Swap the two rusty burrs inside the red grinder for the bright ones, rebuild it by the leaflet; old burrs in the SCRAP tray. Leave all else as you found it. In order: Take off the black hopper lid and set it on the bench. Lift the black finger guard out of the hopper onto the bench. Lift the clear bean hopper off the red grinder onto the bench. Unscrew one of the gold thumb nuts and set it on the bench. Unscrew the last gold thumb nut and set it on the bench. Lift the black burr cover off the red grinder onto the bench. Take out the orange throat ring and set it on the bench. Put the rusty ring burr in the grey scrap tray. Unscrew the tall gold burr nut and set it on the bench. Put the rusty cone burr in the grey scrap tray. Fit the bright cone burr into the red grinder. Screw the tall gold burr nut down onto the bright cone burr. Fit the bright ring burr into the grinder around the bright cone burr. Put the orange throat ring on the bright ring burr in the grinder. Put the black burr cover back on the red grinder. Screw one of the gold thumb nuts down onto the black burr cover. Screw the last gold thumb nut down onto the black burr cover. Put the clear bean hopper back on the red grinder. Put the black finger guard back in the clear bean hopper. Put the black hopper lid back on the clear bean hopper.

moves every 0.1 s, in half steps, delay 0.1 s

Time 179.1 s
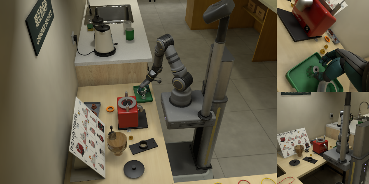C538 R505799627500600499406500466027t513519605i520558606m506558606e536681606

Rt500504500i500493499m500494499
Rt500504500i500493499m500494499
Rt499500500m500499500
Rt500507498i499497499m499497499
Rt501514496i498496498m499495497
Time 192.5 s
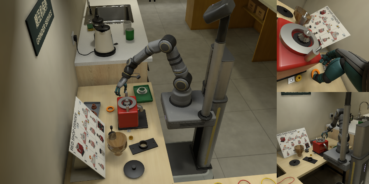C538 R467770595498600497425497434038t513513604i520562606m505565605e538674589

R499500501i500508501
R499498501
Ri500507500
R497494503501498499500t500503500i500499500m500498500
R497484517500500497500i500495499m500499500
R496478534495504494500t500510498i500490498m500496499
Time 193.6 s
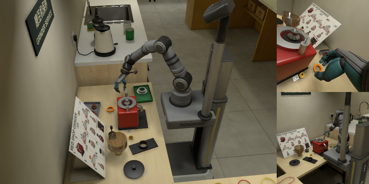C538 R466773606515594469411499454031t513518604i520561605m505561605e529681597

R496600523428552469500
R500606497440540479500
R504602477459528489500
R505586468477514496500
R507564469
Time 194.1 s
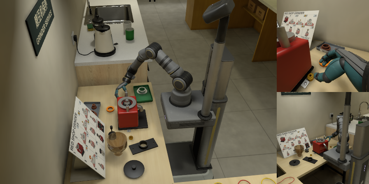C538 R466792605514572432402500480032t513517604i520562605m505562605e519699611

R504538480
hold
hold
hold
hold
R502512493500500503500
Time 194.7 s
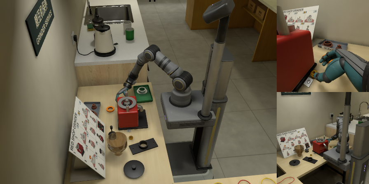C538 R467797602513571431402500481032t513517604i520562605m505562605e518702612

R505526485500500506500
R506538478498500507500
R508542476
R506540478
R506534480
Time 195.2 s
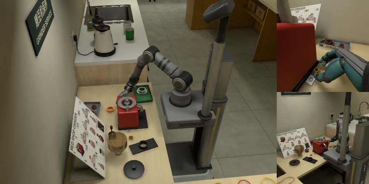C538 R468804598511571430402496481032t513517604i520562605m505562605e517705613

R502522487
R502510493
hold
Rt499500501
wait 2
Rt499504500i500495500m500495500
Rt499505500
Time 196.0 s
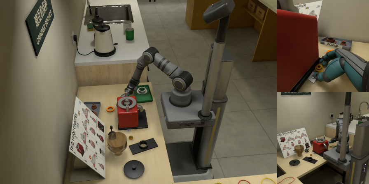C538 R468806597511571430402497481032t513517605i520561605m505561605e516707614

Ri500495500m500495500
Rt499505500i500495500m500495500
Rt499506500i500495500m500495500
Rt499507500i500495500m500501500
Rt499508499i500495500m500501500
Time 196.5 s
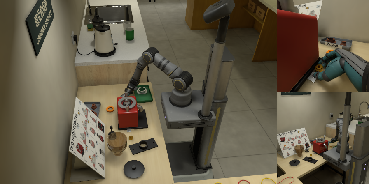C538 R468806597511571430402497481024t513518605i520554606m505555606e516707614

Rt499509499i500500499
Rt499510499
Rt500508499i500500499
Ri499495500m500497499
Rt500511496i498491498m500493497
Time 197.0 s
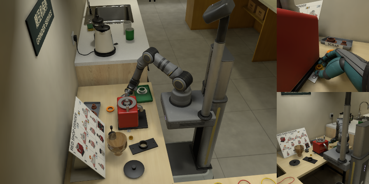C538 R468806597511571430402497481019t513524605i521554605m505557606e516707614

Rt501518494i498488497m500490496
Rt501519493i498488496
Rm499491497
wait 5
R497486511501500501500
R495472518
